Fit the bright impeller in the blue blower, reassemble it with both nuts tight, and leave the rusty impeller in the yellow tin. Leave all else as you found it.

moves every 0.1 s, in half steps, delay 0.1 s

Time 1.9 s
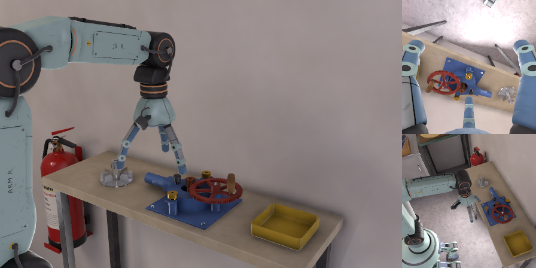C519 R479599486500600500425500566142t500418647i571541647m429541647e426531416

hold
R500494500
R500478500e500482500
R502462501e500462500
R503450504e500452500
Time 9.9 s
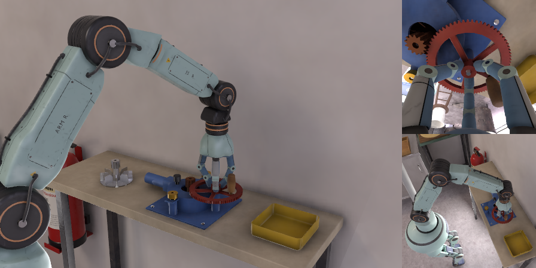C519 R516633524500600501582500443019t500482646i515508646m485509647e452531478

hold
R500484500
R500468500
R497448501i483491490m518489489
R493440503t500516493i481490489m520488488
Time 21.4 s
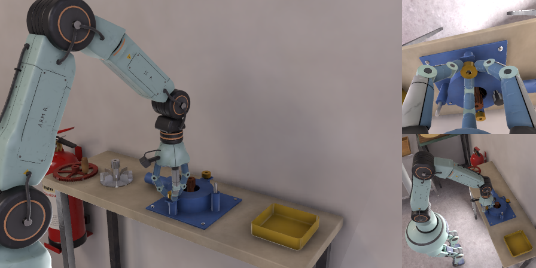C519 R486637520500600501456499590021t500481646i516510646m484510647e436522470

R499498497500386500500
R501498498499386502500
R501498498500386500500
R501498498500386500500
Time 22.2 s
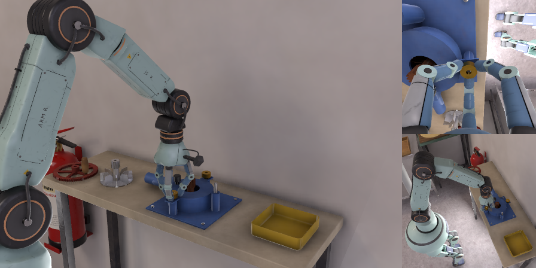C519 R486637519499600500412500452021t500480647i516510646m484509647e436522471

Rt500497500i503502500m498502500
R500500500t500495500i504502500m496503500
hold
Rt500498500i503501500m497502500
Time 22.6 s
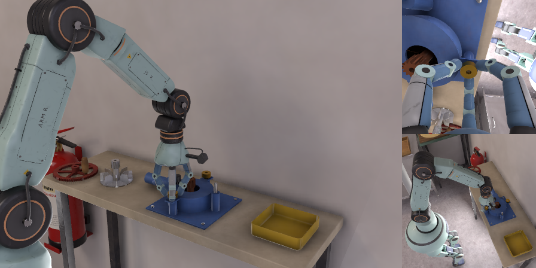C519 R486637519499600500416500445030t500476647i519512647m481512647e436522471

R500500500500508500500
R500500500500548500500
R500500500500590500500
R500500500500610500500
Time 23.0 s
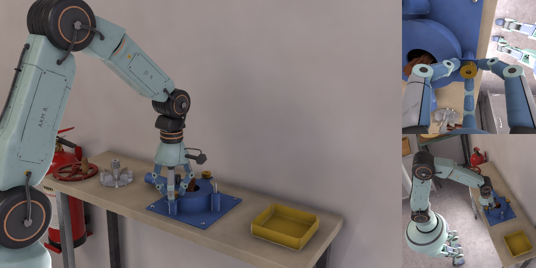C519 R486637519499600500406500467033t500475647i521513647m479513647e436522471

R500500500500614500500
R500500500498614499500
R500500500498614499500
R500500500500614500500
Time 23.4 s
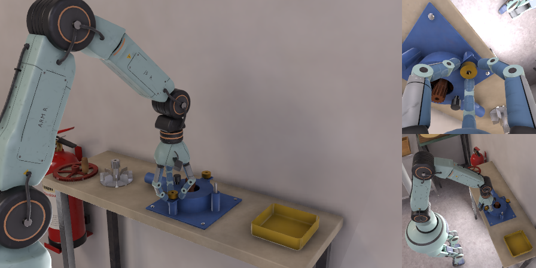C519 R486637519500600500413500549034t500475647i521513647m479513647e436522471

R500500500500614500500
R500500500500614500500
R500500500500614500500
R500500500500614500500
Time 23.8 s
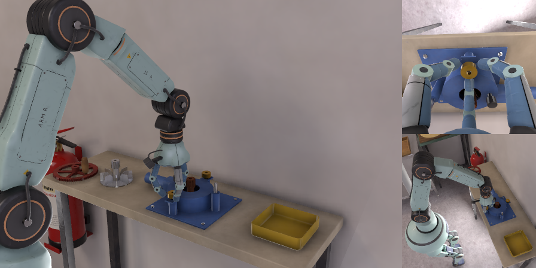C519 R486637519500600500480500598034t500475647i521513647m478513647e436522470

R500500500500614500500
R500500500500614500500
R500500500500614500500
R500500500500616500500
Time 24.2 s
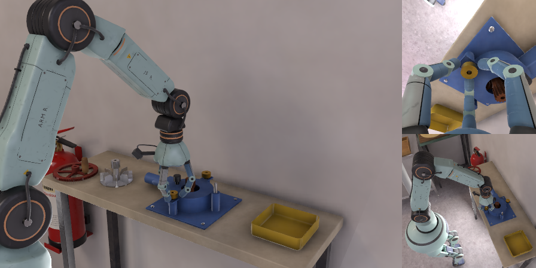C519 R486637519500600500561500579034t500475647i521513647m478513647e436522471

R500500500500614500500
R500500500500614500500
R500500500500614500500
R500500500500612500500
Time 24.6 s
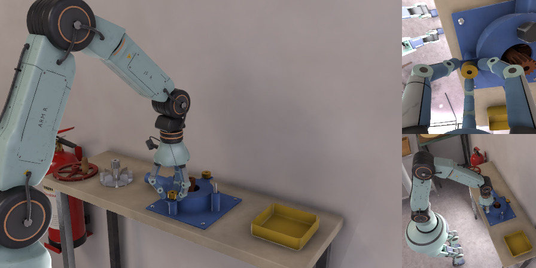C519 R486637519500600500600500505034t500475647i521513647m479513647e436522471

R500500500500614500500
R500500500500616500500
R500500500498614499500t500506500i496497500m505496500
R500500500498612499500
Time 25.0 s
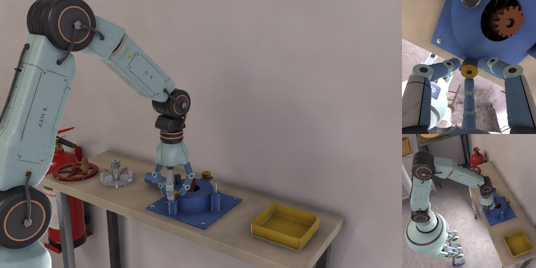C519 R486637519499600500569501428033t500475647i521513647m479513647e436522471

R500500500501606498500t500506500i496497500m505497500
R500500500501568498500t500501500i495497500m506497500
R500500500500524500500t500505498i495498498m505497497
Rt500511495i488494494m512492493
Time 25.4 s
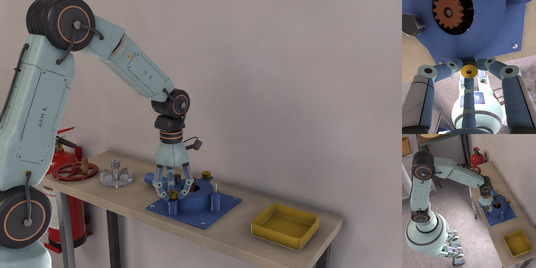C519 R486637519500600500515500401024t500479648i518510648m483510648e436522470

Rt500516492i481490489m518489489
R500500500500492500500t500516492i481489488m519488488
R501498498500452500500i481489489
R501498498500410500500m519489489
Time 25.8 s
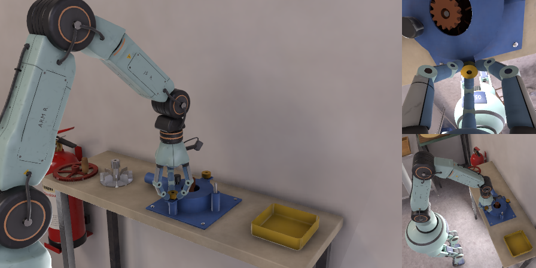C519 R486637520500600500521500402021t500481646i516510646m484509646e436522471

R500498500500390500500i483489490
R500498500500388500500m520491489
R500498500500386500500
R500498500500386500500
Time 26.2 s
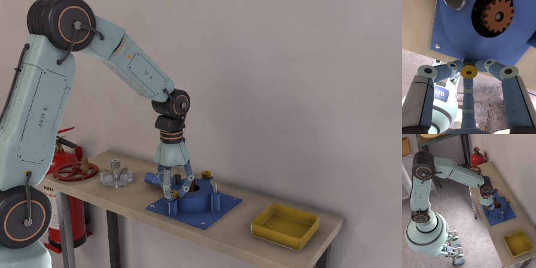C519 R486637520500600500585500448021t500481646i516511646m483508647e436522471

R500498500500384500500
R500498500500386500500i484488490
R500498500500386500500
R500498500500386500500
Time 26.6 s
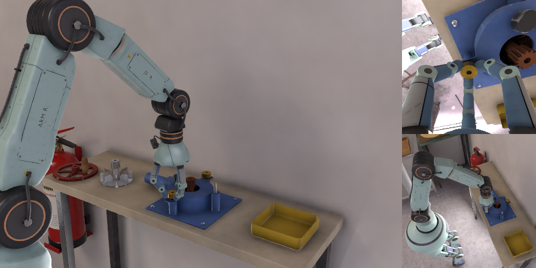C519 R486637520500600500595500531021t500481646i516510646m483508647e436522470

R500498500500386500500
R500498500500386500500
R500498500499386502500
R500498500499384502500
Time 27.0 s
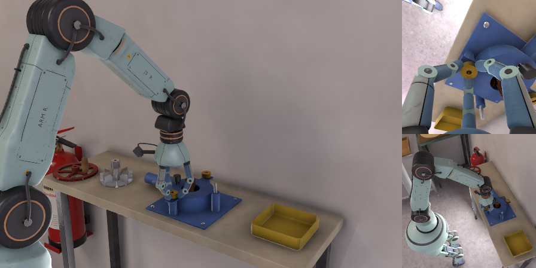C519 R486637520500600500539500592021t500481646i516510646m483509647e436522471

R500498500500386500500
R498498499500386500500
R498498499500386500500i484487490m520491489
R500498500500386500500
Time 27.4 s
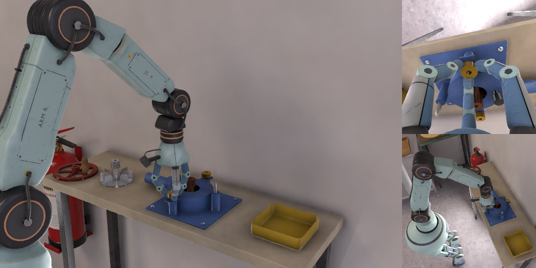C519 R486637520500600500455500590021t500481646i516510646m483509647e436522471

R498498499500388500500
R498498499500386500500
R500498500500386500500
R498498499500386500500
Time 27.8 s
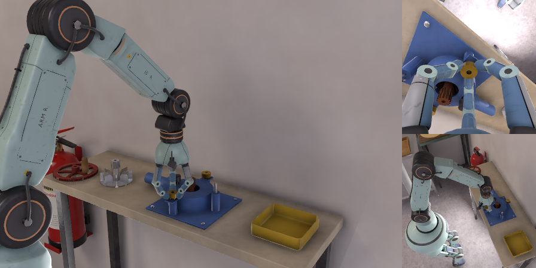C519 R486637520500600500403500525021t500481646i516510646m484509647e436522471

R498498499500388500500
R500498500500400500500t500512495i487490493m515493492
R500498500500434500500t500504499i496497498m505498498
R501498498500470500500t500499500i501501500m499500500
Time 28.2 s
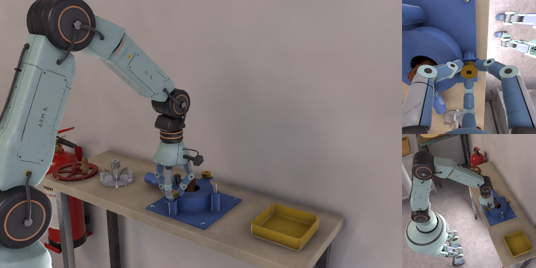C519 R486637520500600500413500451022t500481647i517510646m484509647e436522470

Rt500497500i502501500m497502500
R500500500t500496500i504502500m497502500
hold
Rt500498500i502501500m498502500
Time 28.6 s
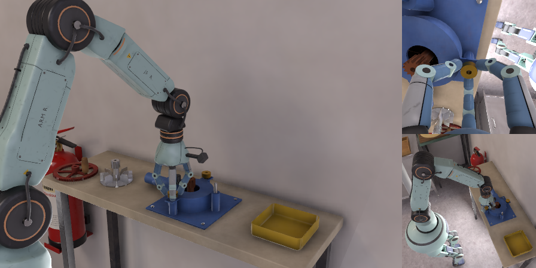C519 R486636520500600500416500445029t500477647i520512647m480511647e436522470

R500500500500508500500
R500500500500548500500t500499500i501500500
R500500500500590500500
R500500500500610500500
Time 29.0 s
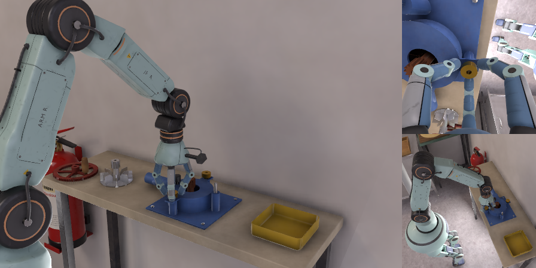C519 R486637520500600500406500467033t500476647i521512647m479512647e436522470

R500500500500614500500
R500500500500616500500
R500500500500614500500
R500500500500614500500
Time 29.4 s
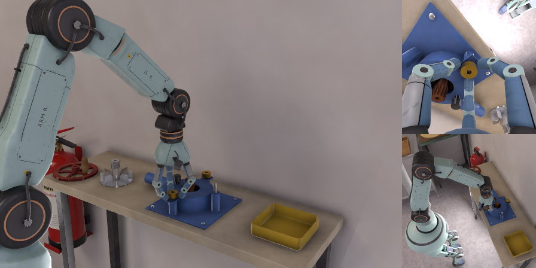C519 R486637520500600500413500550033t500475647i522512647m479512647e436522470

R500500500500614500500
R500500500500614500500
R500500500500612500500
R500500500500614500500
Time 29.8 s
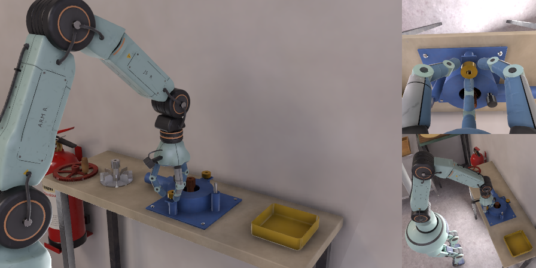C519 R486637520500600500480500598033t500475647i522512647m479512647e436522470

R500500500500616500500
R500500500500614500500
R500500500500614500500
R500500500500614500500
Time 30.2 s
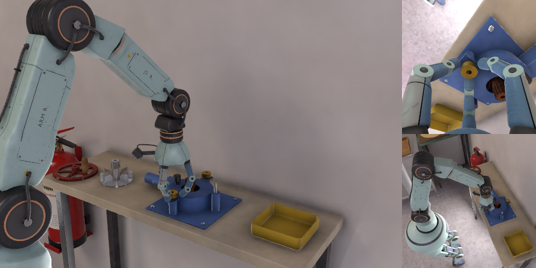C519 R486637520500600500561500579033t500475647i522512647m479512647e436522470

R500500500500614500500
R500500500500614500500
R500500500500614500500
R500500500500614500500
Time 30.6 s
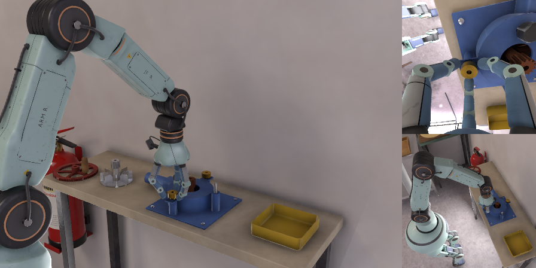C519 R486637520500600500600500505033t500475647i522512647m479512647e436522471

R500500500501614498500
R500500500501614498500
R500500500500614500500t500506500i496498500m505497500
R500500500500614500500
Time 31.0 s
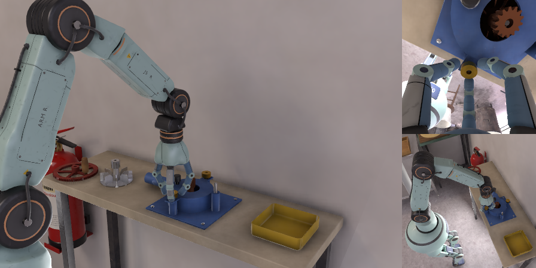C519 R486637520500600500569500428033t500476647i521512647m479512647e436522470

R500500500500606500500t500506500i496497500m505497500
R500500500500566500500t500501500i495497500
R500500500500524500500t500503499i499499500m502499499
Rt500508496i492496496m509494495
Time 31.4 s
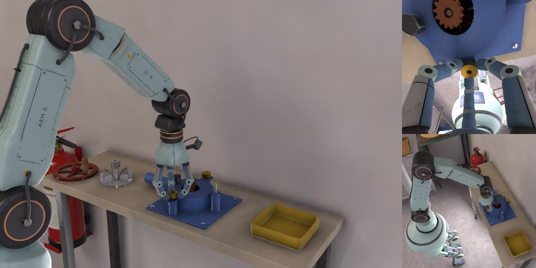C519 R486637520500600500515500401024t500480648i518510647m483511648e436522470

Rt500514493i485493491m516490491
R500500500500490500500t500517491i480490488m519487488
R500498500500452500500t500516492i481491489
R501498498500410500500m519488489
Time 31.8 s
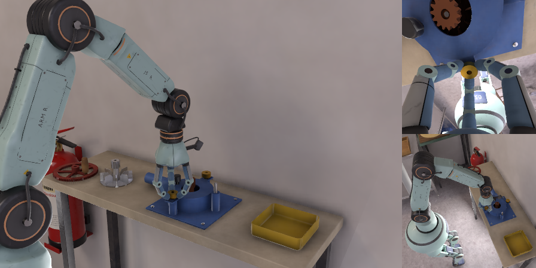C519 R486637520500600500521500402021t500482646i516510646m484509646e436522471

R500498500500390500500
R498498499500386500500i483490490m520489489
R501498498500386500500
R501498498500386500500
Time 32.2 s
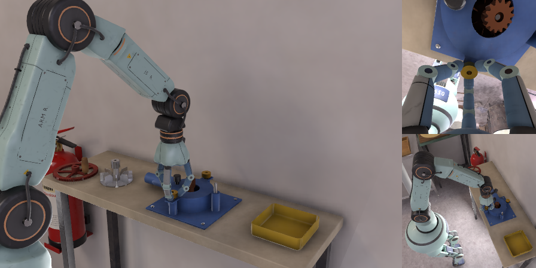C519 R486637520500600500585500448021t500482646i516510646m484509646e436522471

R500498500500384500500
R500498500500386500500
R500498500500386500500
R500498500500386500500
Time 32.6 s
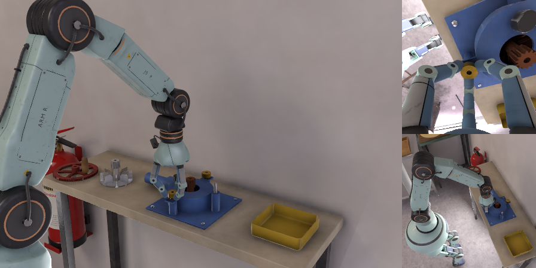C519 R486637520500600500595500530021t500482646i516510646m484509646e436522470

R500498500500384500500
R500498500500384500500
R500498500499386502500
R500498500499386502500
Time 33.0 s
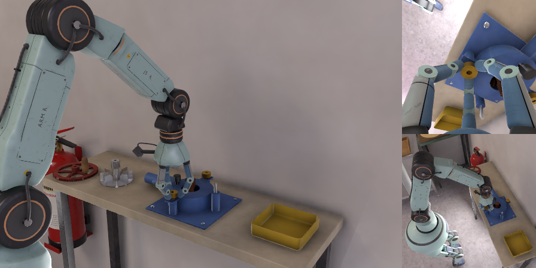C519 R486637519500600500539500592021t500482646i516510646m484509647e436522470

R500498500500386500500
R500498500500386500500
R500498500500384500500
R500498500500386500500
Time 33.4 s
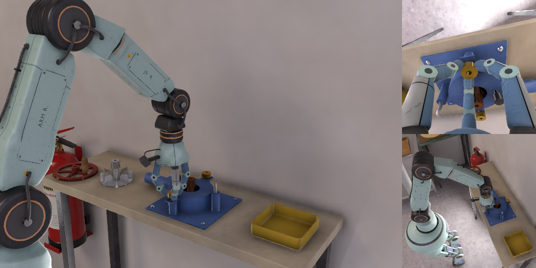C519 R486637519500600500455500589021t500482646i516510646m484509647e436522470

R500498500500388500500
R500498500500386500500
R498498499500384500500t500515493i483489490m520489488
R498498499500386500500
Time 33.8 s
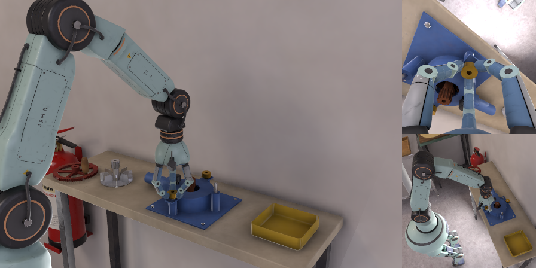C519 R486637520500600500403500525021t500482646i516510646m484509647e436522470

R498498499500390500500
R498498499500400500500t500512495i487492493m516492492
R500498500500436500500t500504499i495497498m505497498
R500498500500470500500t500499500i501501500m499501500
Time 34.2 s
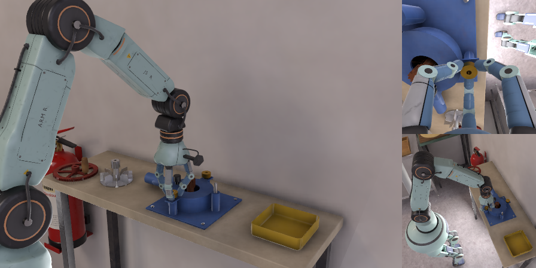C519 R486636520500600500412500452021t500481647i517509646m484509646e436522470

R500498500500490500500t500497500i502502500m497502500
Rt500496500i504502500m496502500
hold
Rt500498500i502501500m498501500
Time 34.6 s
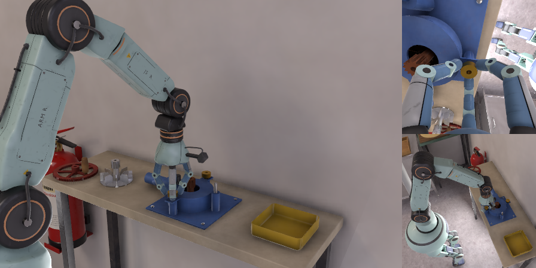C519 R486636520500600500417500445029t500477647i520511646m480511647e436522470

R500500500500508500500m499501500
R500500500500548500500t500499499
R500500500500590500500
R500500500500612500500t500499500i501500500
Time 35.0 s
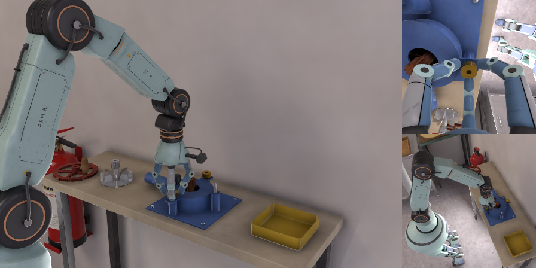C519 R486636520500600500406500467032t500476646i521512646m479512647e436522470

R500500500500616500500
R500500500500616500500
R500500500500614500500
R500500500500614500500
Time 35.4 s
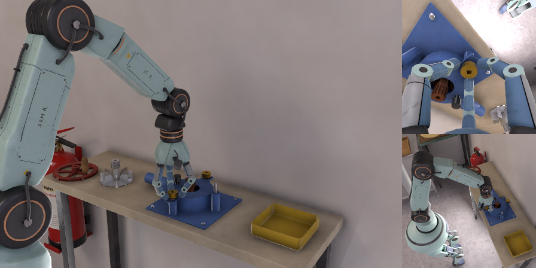C519 R486636520500600501413500549033t500475647i522512646m479512647e436522470

R500500500500614500500
R500500500499614502500
R500500500499614502500
R500500500500614500500
